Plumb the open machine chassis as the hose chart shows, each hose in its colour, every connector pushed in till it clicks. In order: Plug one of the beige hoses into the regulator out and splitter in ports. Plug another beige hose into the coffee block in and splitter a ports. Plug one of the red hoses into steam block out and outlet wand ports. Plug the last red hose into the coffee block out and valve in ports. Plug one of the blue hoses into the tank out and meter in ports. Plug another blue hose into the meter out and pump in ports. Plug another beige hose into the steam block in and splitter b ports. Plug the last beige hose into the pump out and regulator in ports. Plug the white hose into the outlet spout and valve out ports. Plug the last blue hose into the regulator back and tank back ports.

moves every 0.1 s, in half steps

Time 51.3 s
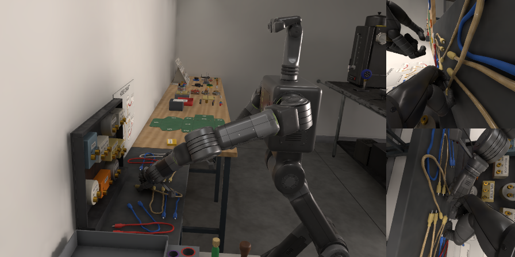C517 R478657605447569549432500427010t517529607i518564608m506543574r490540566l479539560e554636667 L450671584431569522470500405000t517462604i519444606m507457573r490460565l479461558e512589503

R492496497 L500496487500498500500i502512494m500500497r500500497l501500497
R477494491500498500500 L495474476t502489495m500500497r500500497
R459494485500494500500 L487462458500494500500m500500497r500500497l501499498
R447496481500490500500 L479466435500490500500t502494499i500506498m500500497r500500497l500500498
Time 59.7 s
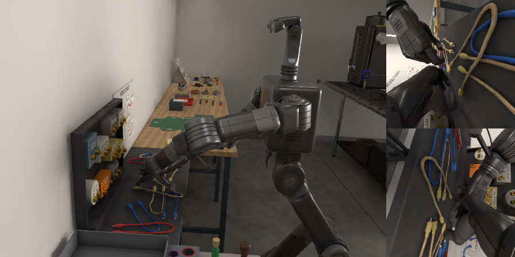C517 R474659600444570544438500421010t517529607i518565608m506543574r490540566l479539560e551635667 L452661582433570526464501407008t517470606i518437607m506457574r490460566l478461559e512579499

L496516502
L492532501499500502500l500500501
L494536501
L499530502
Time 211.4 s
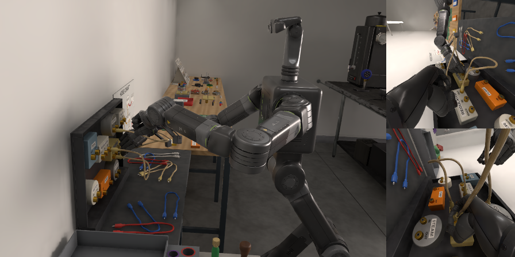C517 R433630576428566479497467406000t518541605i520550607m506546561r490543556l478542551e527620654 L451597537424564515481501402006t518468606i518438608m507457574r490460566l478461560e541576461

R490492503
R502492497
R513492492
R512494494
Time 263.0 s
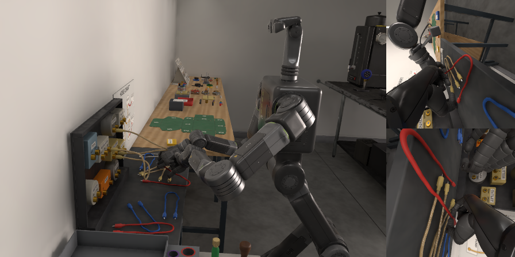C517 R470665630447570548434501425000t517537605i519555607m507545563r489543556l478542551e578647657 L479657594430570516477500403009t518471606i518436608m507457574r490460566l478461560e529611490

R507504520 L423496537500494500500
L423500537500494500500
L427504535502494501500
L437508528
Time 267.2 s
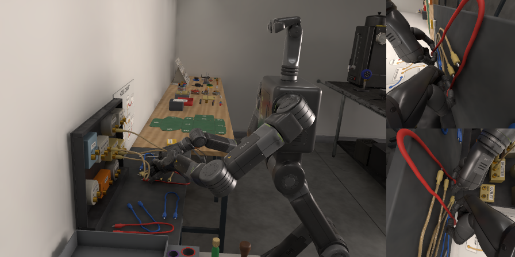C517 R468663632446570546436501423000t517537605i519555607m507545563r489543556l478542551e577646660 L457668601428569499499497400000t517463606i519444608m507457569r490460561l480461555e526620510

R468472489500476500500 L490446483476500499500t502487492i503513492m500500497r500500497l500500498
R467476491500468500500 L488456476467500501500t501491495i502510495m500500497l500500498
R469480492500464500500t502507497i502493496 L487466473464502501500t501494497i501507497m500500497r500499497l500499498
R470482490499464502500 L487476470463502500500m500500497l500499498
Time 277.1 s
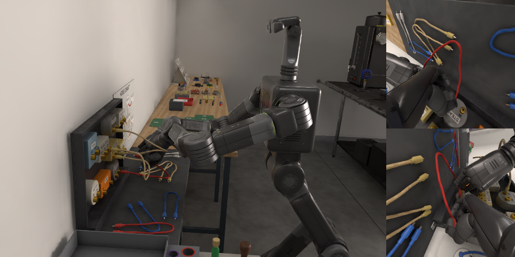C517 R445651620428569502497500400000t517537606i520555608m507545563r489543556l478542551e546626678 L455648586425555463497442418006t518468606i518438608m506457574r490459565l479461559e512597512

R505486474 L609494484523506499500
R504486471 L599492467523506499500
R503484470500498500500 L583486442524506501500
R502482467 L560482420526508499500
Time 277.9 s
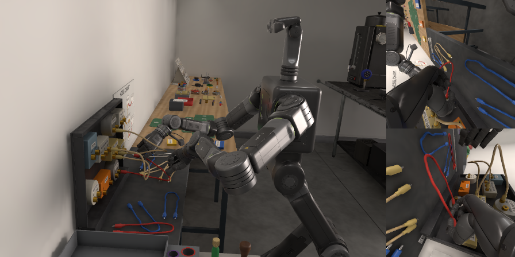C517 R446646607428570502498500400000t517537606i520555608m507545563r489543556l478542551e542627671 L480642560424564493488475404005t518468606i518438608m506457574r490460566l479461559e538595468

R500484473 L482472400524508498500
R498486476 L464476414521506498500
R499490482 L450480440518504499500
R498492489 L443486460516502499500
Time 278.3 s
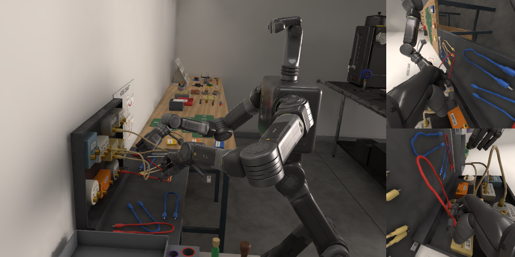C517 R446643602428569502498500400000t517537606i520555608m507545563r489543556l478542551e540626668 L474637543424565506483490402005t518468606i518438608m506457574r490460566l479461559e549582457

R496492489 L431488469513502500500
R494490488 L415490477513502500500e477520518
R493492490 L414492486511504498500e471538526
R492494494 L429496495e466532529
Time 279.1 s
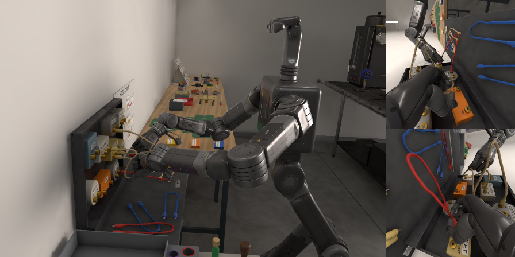C517 R443642598428570502498500400000t517537606i520555608m507545563r489543556l478542551e537625665 L451636537425564515481500402005t518468606i518438608m506457574r490460566l479461559e542587462

hold
hold
hold
R501498506
R502496507
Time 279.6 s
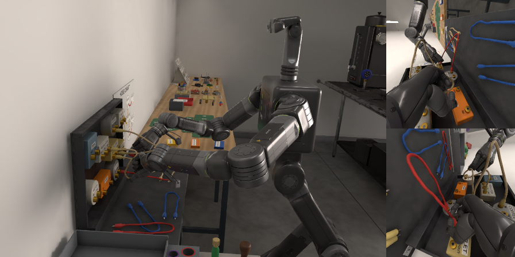C517 R443642598428570502498500400000t517537606i520555608m507545563r489543556l478542551e537625665 L451636537424564515481500402005t518468606i518438608m506457574r490460566l479461560e542587462

hold
hold
hold
R494506501
R486510499
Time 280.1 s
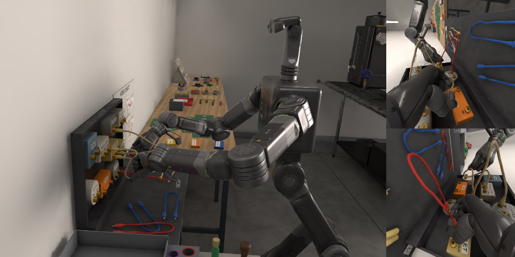C517 R443642599428570502498500400000t517537606i520555608m507545563r489543556l478542551e537625665 L451636537424564515481500402005t518468606i518438608m506457574r490460566l479461560e542587462

R486508499 L500498503
R487500500 Ll499500500
R490498503
R492498504
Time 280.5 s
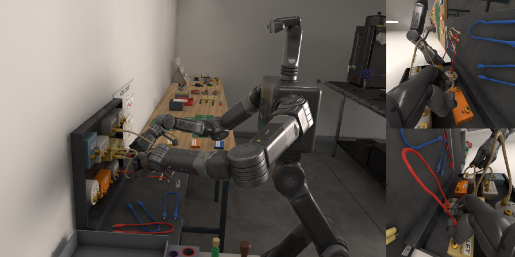C517 R440643599428570502498500400000t517537606i520555608m507545563r489543556l478542551e535624663 L451636537424564515481500402005t518468606i518438608m506457574r490460566l478461560e542587462

R495496504
R493490502t502507497i501492496
R493488502t501509496i501491495
R492488504t501510495i501489494 Ll501500500
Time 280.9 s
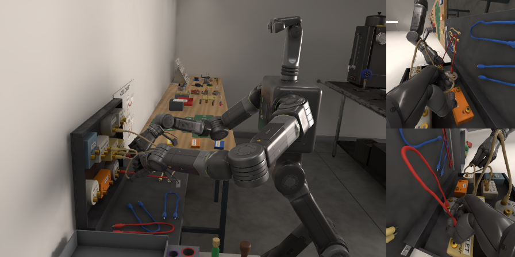C517 R439643599428570502498500400000t518538605i520555608m507545563r489543556l478542551e534624663 L451635537424564515481500402005t518468606i518438608m506457574r490460566l478461560e542587463

R492484507t501512494i501488493
R494480508t501513493i501487492
R494484508t501514493i501486492
hold
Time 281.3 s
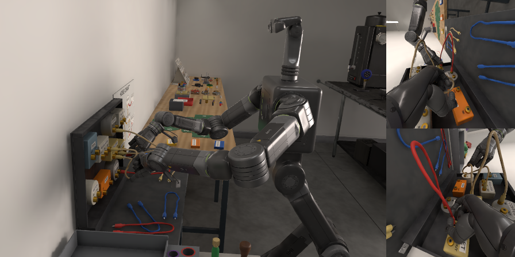C517 R439640599428570501498500400000t518538604i520555607m507545563r489543556l478542551e534623664 L451635537424564515481500402005t518468606i518438608m506457574r490460566l479461559e542587463

Ll500500501
hold
hold
hold
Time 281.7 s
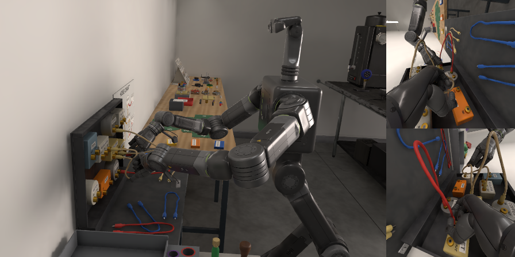C517 R439640599429570501498500400000t518538604i519555607m507545563r489543556l478542551e534623664 L451636537424564515481500402005t518468606i518438608m506457574r490460566l479461560e542587463

R502496504
R508498503
R509502504
R508504506500500503500t501510495i502490494
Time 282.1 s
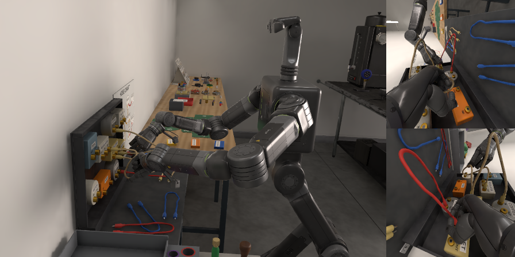C517 R440641599428570502498500400000t517538605i519555608m507545563r489543556l478542551e534623664 L450636537425564515481500402005t518468606i518438608m506457574r490460566l479461560e541587463

R502500507t501506498i501493497m500500499
R498498503
R493496502
R494496501
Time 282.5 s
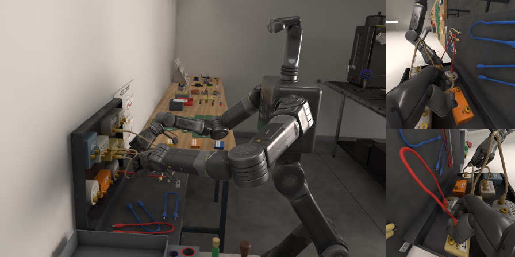C517 R439641600427569502498500400000t517538606i519555608m507545562r489543556l478542551e535623664 L451636537424564515481500402005t518468606i518438608m506457574r490460566l479461560e542587462

R494496501 Ll500500499
R496496502m500500501
R499494502
R500494500500502500500
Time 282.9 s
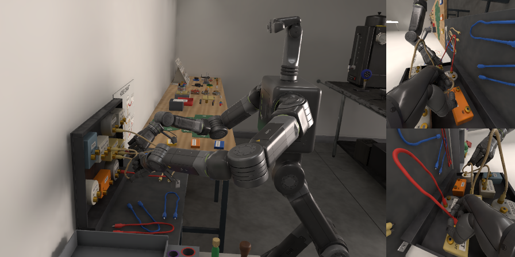C517 R438640600427569502498500400000t517538606i519555608m507545563r489543556l478542551e534623664 L451636537424564515481500402005t518468606i518438608m506457574r490460566l479461559e542587462

Ll500499501
R502496501
hold
hold
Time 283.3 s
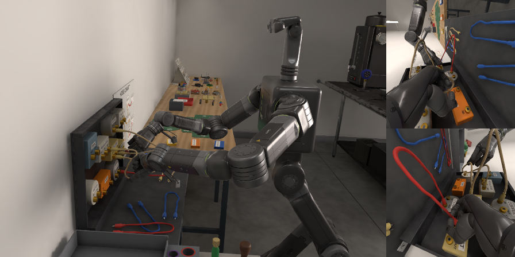C517 R438640599427569503497500400000t517538606i519555608m507545563r489543556l478542551e534623664 L451636537424564515481500402005t518468606i518438608m506457574r490460566l479460560e542587462

hold
hold
R512498501
R522498501 Ll499501500
R525500503
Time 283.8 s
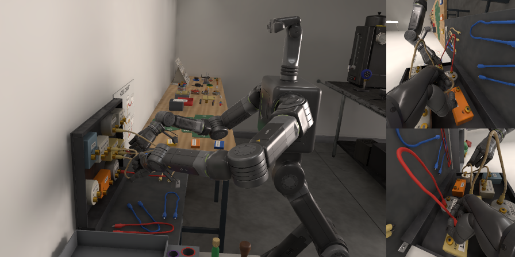C517 R439640599427569503497500400000t517538606i519555608m507545563r489543556l478542551e535623664 L451636537424564515481500402005t518468606i518438608m506457574r490460566l479461560e542587462

R523500502
R518510499500500497500
R514520498500498497500
R508516499
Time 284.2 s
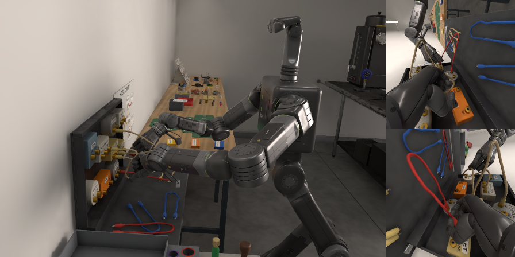C517 R443642599428570502497500400000t517538606i519555608m507545563r489543556l478542551e537625665 L451636537424564515481500402005t518468606i518438608m506457574r490460566l478461560e542587462

hold
hold
Ll501500501
hold
L496498502501502496500
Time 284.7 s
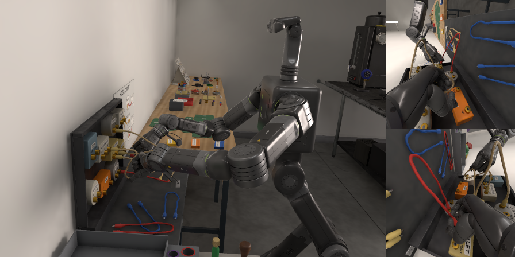C517 R443643599428570502498500400000t517538606i519555608m507545563r489543556l478542551e537625666 L451636537424564515481500402005t518468606i518438608m506457574r490460566l479462560e542587462

L488502503504504491500l500499500
L479504505510508487500
L476504505514514481500
L478502503515514479500
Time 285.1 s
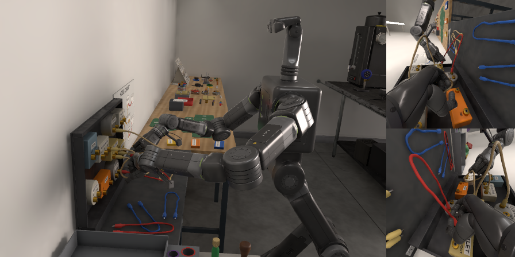C517 R443643599428570502498500400000t517538606i519555608m507545563r489543556l478542551e537625666 L447637538432569523476508403005t518468606i518438608m506457574r490460566l479461560e538591467

L479500505510512483500
L485500506506508489500
L494498505504504495500
hold
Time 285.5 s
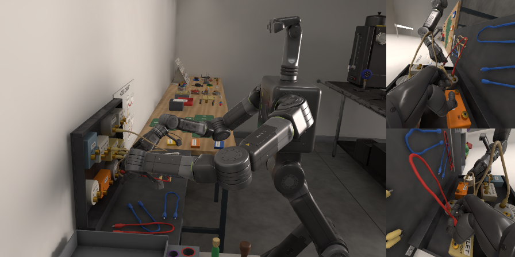C517 R443643599428570502498500400000t517538606i519555608m507545563r489543556l478542551e537625666 L444638539440573532470517406005t518468606i518438608m506457574r490460566l479461560e533593472

hold
hold
R488500503
R476500505
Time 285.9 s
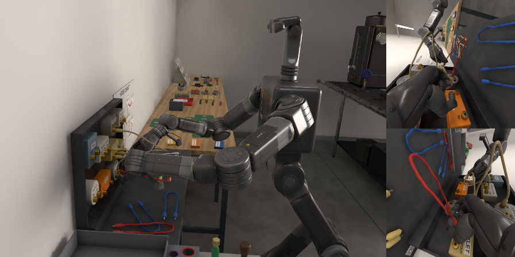C517 R443644599428570502498500400000t517538606i519555608m507545563r489543556l478542551e537625665 L444638538440573532471517406005t518468606i518438608m506457574r490460566l479461560e533593472

R476498505
R486498502
R493494502
R496490502
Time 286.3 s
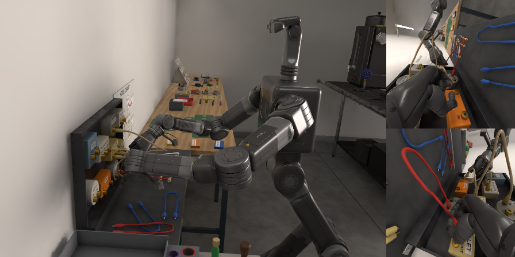C517 R439644599428570502498500400000t517538606i519555608m507545563r489543556l478542551e535624664 L444638538440573532471517406005t518468606i518438608m506457574r490460566l479461560e533593472

R495488504t502508497i502492495 Ll501500500
R492486504t501509496i502490494
R492482504t502510495i502489493
R494480505t502512495i502488493
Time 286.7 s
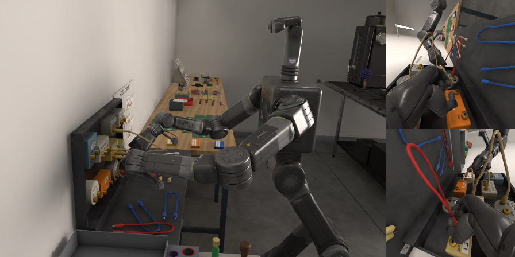C517 R439642599428570502498500400000t518538605i519555607m507545563r489543556l478542551e534623664 L444638538440573532471517406005t518468606i518438608m506457574r490460566l480461560e533593472

R494484505t501513494i502487493
Rt501514493i502486492
hold
hold
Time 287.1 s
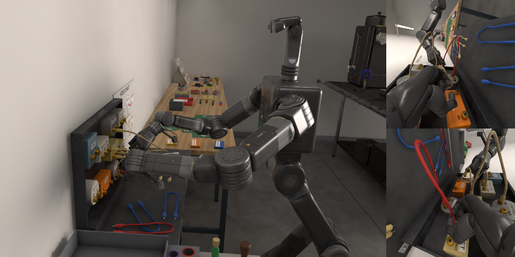C517 R439640599429570502498500400000t518538604i519554607m507545563r489543556l478542551e533622664 L444638538440573532471517406005t518468606i518438608m506457574r490460566l480461560e533593472

R481494509t502518490i504483489 Ll499500500
R472494511500502503500t502519489i504482488
R464494515t502518490i504482489
R458496516t502517492i504483491
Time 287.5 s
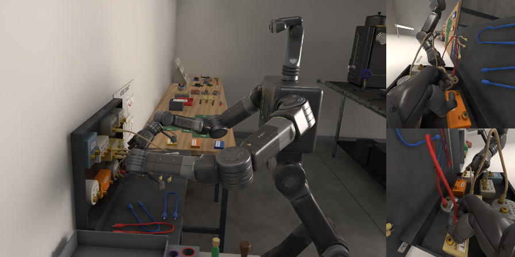C517 R436640600428569502497501400000t518541603i520552605m507545563r489543556l478542551e532621663 L445637538440573532471517406005t518468606i518438608m506457574r490460566l479461559e533593472

R469502512i503485491
R486496505t502517490i503485489
R504492501i504484488
R520490493t503518488
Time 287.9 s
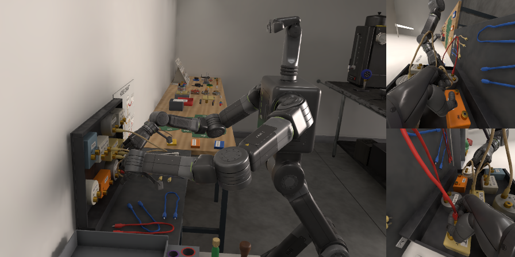C517 R433641601428569503497501400000t518541605i520551607m507545562r489543556l478542551e531620663 L444638539440573532471517406005t518468606i518438608m506457574r490460566l479461559e533593472

R522490494t503518488i504483487 Ll501500500
Rt503517489i504484488
Rt502513492i503487491
hold
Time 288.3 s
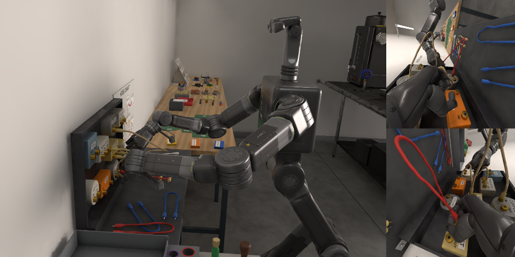C517 R435640600428569503497501400000t518542605i519551608m507545562r489543556l478542551e532621663 L444638538440573532471517406005t518468606i518438608m506457574r490460566l479461559e533593472

Rt502514492
hold
Ll500500501
hold
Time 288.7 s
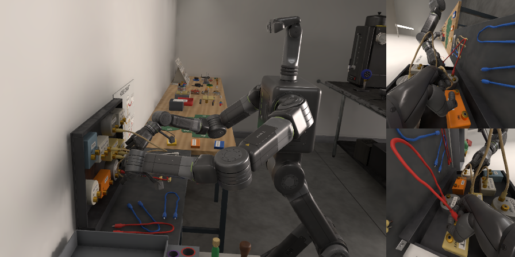C517 R435640600428569502497501400000t518542606i519551608m507545562r489543556l478542551e532621663 L444638538440573532471517406005t518468606i518438608m506457574r490460566l479461560e533593472

hold
hold
hold
hold
hold
Ll499500500
hold
hold
hold
hold
hold
Ll501500500
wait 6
R512498501t502513492 Ll500500499
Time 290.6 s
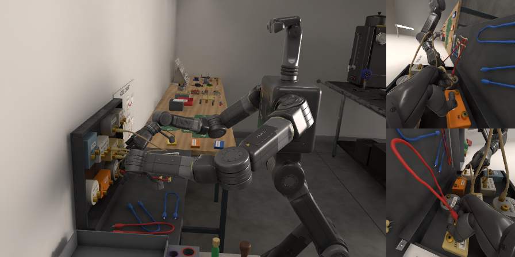C517 R435640600428569503497501400000t518542606i519551608m507545562r489543556l478542551e532621663 L444638538440573532471517406005t518468606i518438608m506457574r490460566l479461560e533593472

R522496501t502512493i503488492
R525496503
R523498502t501511493i502489492
R528510499498500499500 Ll500499501
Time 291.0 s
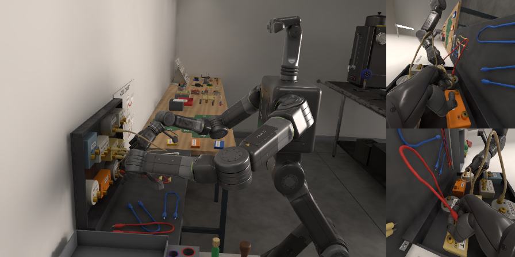C517 R439640600428569503497501400000t518542606i519551608m507545562r489543556l478542551e535623665 L444638538440573532471517406005t518468606i518438608m506457574r490460566l479461559e533593472

R531520495t501511494i502489493
R521516498
hold
hold
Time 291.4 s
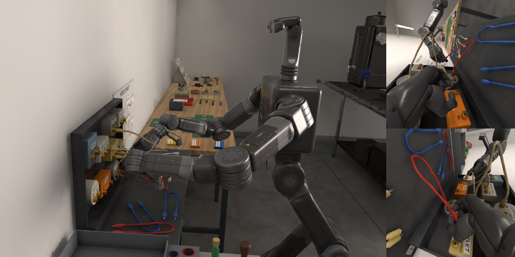C517 R443643599428569502497500400000t518542606i520551608m507545563r489543556l478542551e538625666 L444638538440573532471517406005t518468606i518438608m506457574r490460566l479460560e533593472

R502498501
Ll500501500
hold
hold
hold
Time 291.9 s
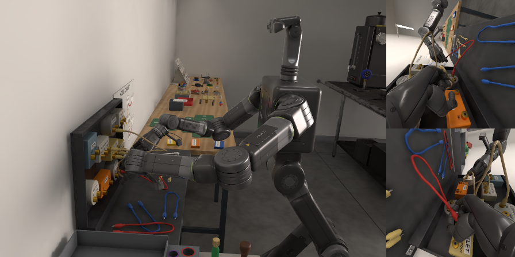C517 R443643599428569502497500400000t518542606i520551608m507545563r489543556l478542551e537625666 L444638538440573532471517406005t518468606i518438608m506457574r490460566l479461560e533593472

hold
hold
R512512497
R520530493e518520493
R530550490e529528491 Ll501499500
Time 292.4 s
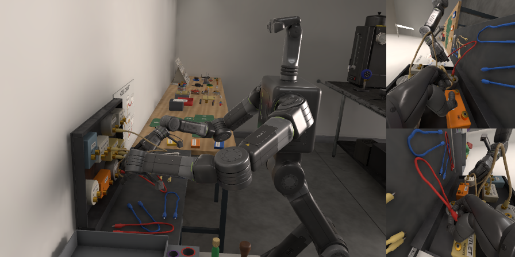C517 R445646598428570502497500400000t518542606i520551608m507545563r489543556l478542551e539627666 L444638538440573532471517406005t518468606i518438608m506457574r490460566l479461560e533593472

R534562488500498500500e533530492
R533572489
R527576490 Ll500500501
R515564496
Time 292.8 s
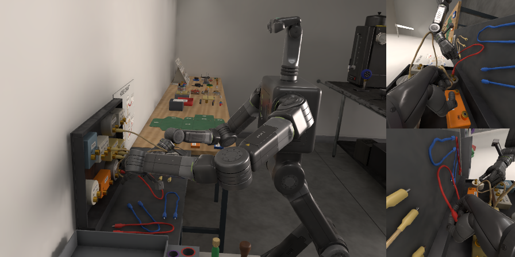C517 R451661596428570502498500400000t518542606i520551608m507545563r489543556l478542551e546633664 L444638538440573532471517406005t518468606i518438608m506457574r490460566l479461559e533593472

R506552499
R502538501
R502528501
R503512502i502490493
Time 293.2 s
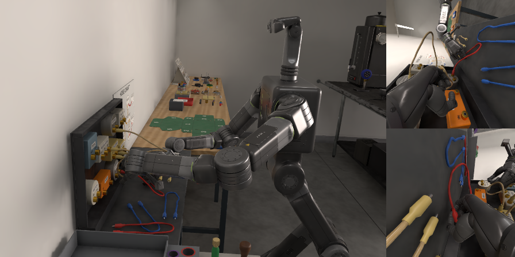C517 R452670595428570502498500400000t518542606i520551608m507545563r489543556l478542551e548635663 L444638538440573532471517406005t518468606i518438608m506457574r490460566l479461560e533593472

R503502502
hold
hold
Rt501510494 Ll499500500
Rt500502500i500499498m500500502r500499502l500500501
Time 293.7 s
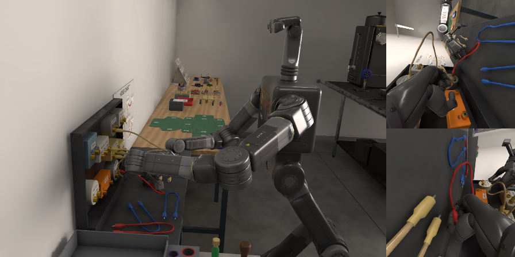C517 R452670595428570502498500400000t517542606i519551608m507545563r489543556l478542551e548635663 L444638538440573532471517406005t518468606i518438608m506457574r490460566l479461560e533593472

Rt497485506i497517504m500499504r500499504l501499503
Rt497474507i496529505m500499509r501497507l501498507
Rt497473505i497527504m500499506r500498507
Rt498480501m499500506r500499505 Ll501500500
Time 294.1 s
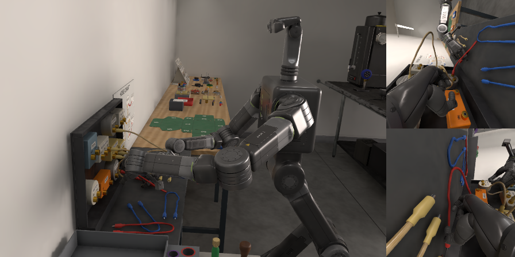C517 R452670595428570502498500400031t514516613i515580613m507544571r490540564l479539558e548635663 L444638538440573532471517406005t518468606i518438608m506457574r490460566l478461560e533593472

Rt499487499m499500504l500500502
Rt501496499m500500503r500500502
R502494501t502501500
R504476501
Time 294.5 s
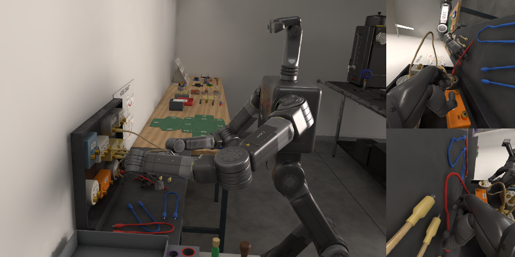C517 R452670595428570502498500400038t515510612i515582613m506544574r490540566l478539559e548635663 L444638538440573532471517406005t518468606i518438608m506457574r490460566l479461560e533593472

R506456502t501502500
R509448502t500501500
R512452501500502500500
R510468500
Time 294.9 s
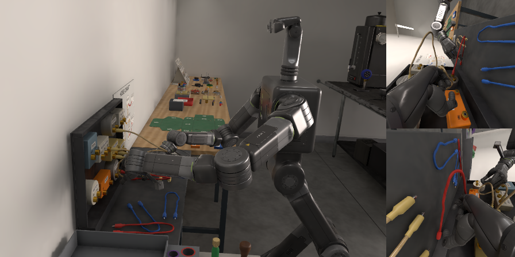C517 R453660595428570502497500400037t515511612i515582613m506544574r490540566l478539559e548634665 L444638539440573532471517406005t518468606i518438608m506457574r490460566l479461560e533593472

R506486502
hold
Ri499500500 Ll500500499
R502498501
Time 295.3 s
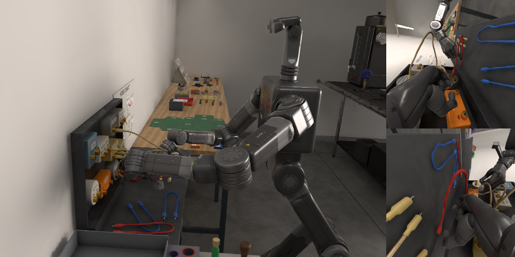C517 R454660595428570502497500400037t515511612i515582613m506544574r490540566l478539559e548634665 L444638538440573532471517406005t518468606i518438608m506457574r490460566l479461559e533593472

R499498502500502500500t501506494i501494494
R492498504500506500500t502511494i502489494
R486496505499512502500t502511495i502489496 Ll500500501
R484496505499518502500t501510498i501491499
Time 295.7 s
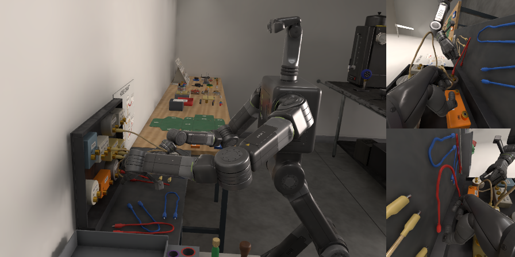C517 R452659596428569506491500400020t517522606i517571608m506544574r490540566l478539559e547634664 L444638538440573532471517406005t518468606i518438608m506457574r490460566l479461559e533593472

R486498505500524500500t501508500
R489498504500526500500i500495500
R488498506500528500500t499496499i500497499r500500499
R488498506500528500500t499496499i500499500r501500500e503508470
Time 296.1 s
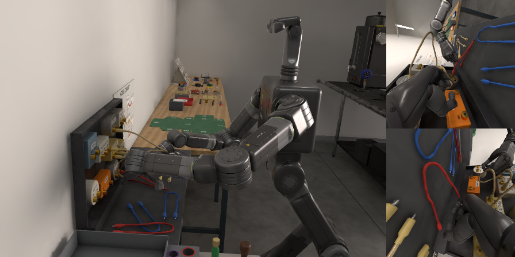C517 R449660597431570519473500404014t517526606i518565607m506544574r490540566l478539559e549637657 L444638538440573532471517406005t518468606i518438608m506457574r490460566l479461560e533593472

R489498504500528500500t500501500i500499500r500500501e495502479
R489498504499526502500t501503501r500500501e491498486
R486498505499522502500t501504500e487496488
R485498506500516500500t500504498i501495498m500500499r500500498e484492491
